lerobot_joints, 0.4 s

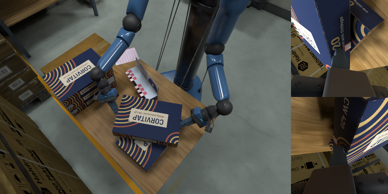R joints -10 29 49 43 -66 134, 614 16 788, 14 65 -74, -69 60 39, 0. L joints 46 -9 94 51 -81 150, 419 321 785, 62 -47 -63, -14 73 -67, 0. Torso joints 695. Base. Camera 807 444 1694, -35 -36 -86, -70 71 -1
{"right_j1.pos": -9.7, "right_j2.pos": 28.7, "right_j3.pos": 49.0, "right_j4.pos": 42.6, "right_j5.pos": -66.1, "right_j6.pos": 134.4, "right_grip.pos": 0, "left_j1.pos": 46.2, "left_j2.pos": -9.3, "left_j3.pos": 93.8, "left_j4.pos": 51.1, "left_j5.pos": -81.4, "left_j6.pos": 150.2, "left_grip.pos": 0, "t1.pos": 694.6, "forward.pos": 0.0, "left.pos": 0.0, "turn_left.pos": 0.0}

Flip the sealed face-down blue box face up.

{"right_j1.pos": -10.3, "right_j2.pos": 31.3, "right_j3.pos": 42.6, "right_j4.pos": 42.7, "right_j5.pos": -64.3, "right_j6.pos": 133.0, "right_grip.pos": 0, "left_j1.pos": 46.6, "left_j2.pos": -8.5, "left_j3.pos": 90.9, "left_j4.pos": 50.3, "left_j5.pos": -81.1, "left_j6.pos": 149.6, "left_grip.pos": 0, "t1.pos": 694.8, "forward.pos": 0.2, "left.pos": 0.0, "turn_left.pos": 0.0}
